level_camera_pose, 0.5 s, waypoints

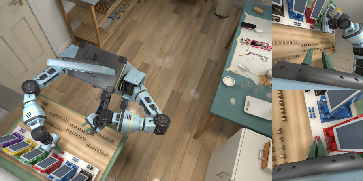R -528 1353 343, 33 91 -26, -44 -10 -89, 4. L -324 1170 436, -72 69 -1, -56 -57 60, 30. Base. Camera 1417, -1 86 51, 100 1 0
R368838336533591474456490411004 L419793359428569499444443560030 B500500500

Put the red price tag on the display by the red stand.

R368839335538591482456501410000 L419793359428569498444443560030
